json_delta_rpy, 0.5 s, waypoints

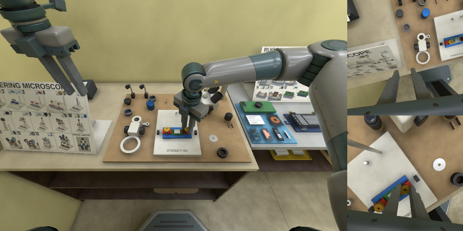R 492 -59 70, 0 0 -100, -71 -71 0, 23. L 467 297 300, 0 0 -100, -11 -99 0, 32. Base. Head 0 48. Camera 134 1 557, 67 0 -74, 0 -100 0

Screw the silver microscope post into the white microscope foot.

{"right": {"position": {"x": 10.0, "y": -10.0, "z": 50.0}, "rotation": {"roll": -0.1, "pitch": 0.1, "yaw": 8.2}, "grip": 0.32}, "left": {"position": {"x": 0.1, "y": -0.3, "z": 0.3}, "rotation": {"roll": 0.1, "pitch": 0.0, "yaw": -0.8}}, "base": {"forward": 0.1, "left": 0.0, "turn_left": 0.0}, "head": {"pan": -0.1, "tilt": 0.0}}
